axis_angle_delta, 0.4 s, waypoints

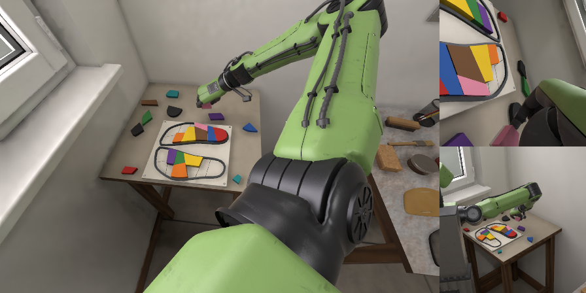R 503 -432 75, 46 -21 -86, 45 89 2, 22, tips 15 21 125, 15 73 126, 7 44 71, -10 40 63. Base. Head -49 56. Camera 97 -54 571, 37 -43 -82, -75 -66 0

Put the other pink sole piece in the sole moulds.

position: -4.6 10.0 -0.8; rotation: 0.05 0.02 1.00 24.8; gripper: 0.8; thumb: 0.0 0.3 0.0; index: 0.0 -0.3 0.0; middle: 0.0 0.0 0.0; ring: 0.0 0.0 0.0
base: 0.0 0.0 0.0
